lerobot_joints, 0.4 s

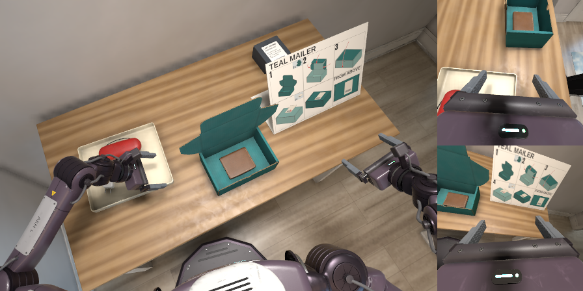R joints 102 138 -63 139 -70 18 -104, 322 -453 302, 75 2 -67, 30 -91 30, 110. L joints 62 61 -60 109 -68 13 -126, 472 133 127, 9 -62 -78, -99 -14 0, 102. Torso joints 675. Base. Camera 155 8 1025, 36 -10 -93, -25 -97 0
{"right_j1.pos": 102.1, "right_j2.pos": 137.6, "right_j3.pos": -63.0, "right_j4.pos": 139.3, "right_j5.pos": -69.9, "right_j6.pos": 18.4, "right_j7.pos": -104.0, "right_grip.pos": 100, "left_j1.pos": 62.2, "left_j2.pos": 61.3, "left_j3.pos": -59.8, "left_j4.pos": 109.4, "left_j5.pos": -68.1, "left_j6.pos": 13.2, "left_j7.pos": -126.0, "left_grip.pos": 93, "t1.pos": 674.8, "forward.pos": 0.0, "left.pos": 0.0, "turn_left.pos": 0.0}

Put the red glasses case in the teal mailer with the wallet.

{"right_j1.pos": 102.1, "right_j2.pos": 137.7, "right_j3.pos": -63.0, "right_j4.pos": 139.4, "right_j5.pos": -69.9, "right_j6.pos": 18.4, "right_j7.pos": -104.1, "right_grip.pos": 100, "left_j1.pos": 69.7, "left_j2.pos": 59.9, "left_j3.pos": -66.9, "left_j4.pos": 87.5, "left_j5.pos": -72.8, "left_j6.pos": 23.6, "left_j7.pos": -144.9, "left_grip.pos": 93, "t1.pos": 675.1, "forward.pos": 0.1, "left.pos": -0.1, "turn_left.pos": 0.0}
